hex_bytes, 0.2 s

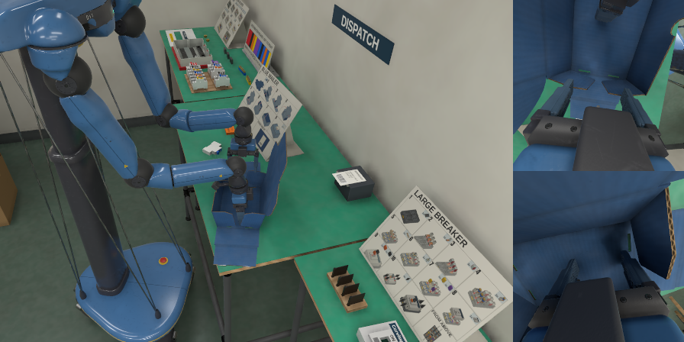R -10 1059 1063, 14 99 -1, -4 0 -100, 80. L -18 977 1236, 1 100 -9, -100 1 4, 90. Base. Camera 1076, 2 63 78, 100 -4 0

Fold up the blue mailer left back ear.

80080080080080080025880080080D8077F48010B1800800800
